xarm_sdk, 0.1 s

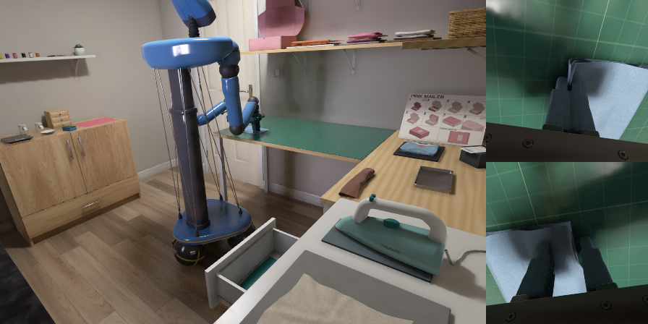R 443 -112 823, 12 0 -99, -99 0 -12, 34. L 442 97 821, 27 0 -96, 96 0 27, 3. Base. Camera -1195 -1413 1380, 70 62 -36, 65 -76 -6
right.set_servo_cartesian([443.5, -112.1, 823.3, -173.1, 0.0, -89.8])
right.set_gripper_position(303)
left.set_servo_cartesian([442.2, 96.6, 820.7, 164.2, 0.0, 89.8])
left.set_gripper_position(28)
base.move(0.0, 0.0, 0.0)

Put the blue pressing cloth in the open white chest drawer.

right.set_servo_cartesian([444.6, -113.1, 821.0, -173.1, 0.1, -89.8])
left.set_servo_cartesian([442.1, 96.7, 820.6, 164.1, 0.0, 89.8])
left.set_gripper_position(0)
base.move(0.2, 0.0, 0.0)
